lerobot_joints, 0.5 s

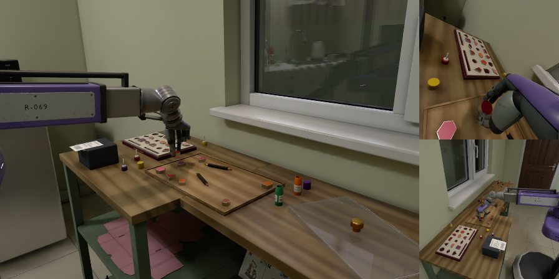R joints -13 84 79 30 -58 -54, 641 234 66, 1 1 -100, 54 84 2, 27, tips 15 25 122, 24 65 123, 6 68 123, -8 31 76, -18 32 68. Torso joints 584. Base. Camera 307 -787 429, 40 87 -29, 90 -43 -3
{"j1.pos": -13.4, "j2.pos": 84.0, "j3.pos": 78.9, "j4.pos": 30.1, "j5.pos": -58.4, "j6.pos": -54.3, "grip.pos": 29, "thumb_x.pos": 15.1, "thumb_y.pos": 25.0, "thumb_z.pos": 122.4, "index_x.pos": 23.8, "index_y.pos": 65.3, "index_z.pos": 123.3, "middle_x.pos": 6.1, "middle_y.pos": 68.1, "middle_z.pos": 122.7, "ring_x.pos": -8.3, "ring_y.pos": 30.6, "ring_z.pos": 75.5, "little_x.pos": -17.9, "little_y.pos": 31.9, "little_z.pos": 67.8, "t1.pos": 584.5, "forward.pos": 0.0, "left.pos": 0.0, "turn_left.pos": 0.0}

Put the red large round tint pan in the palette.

{"j1.pos": -24.5, "j2.pos": 85.1, "j3.pos": 129.7, "j4.pos": 25.1, "j5.pos": -54.0, "j6.pos": -42.7, "grip.pos": 13, "thumb_x.pos": 15.3, "thumb_y.pos": 28.4, "thumb_z.pos": 121.7, "index_x.pos": 24.1, "index_y.pos": 63.3, "index_z.pos": 122.5, "middle_x.pos": 6.0, "middle_y.pos": 66.9, "middle_z.pos": 122.3, "ring_x.pos": -8.4, "ring_y.pos": 30.4, "ring_z.pos": 74.6, "little_x.pos": -17.4, "little_y.pos": 32.1, "little_z.pos": 68.1, "t1.pos": 584.5, "forward.pos": 0.0, "left.pos": 0.0, "turn_left.pos": 0.0}
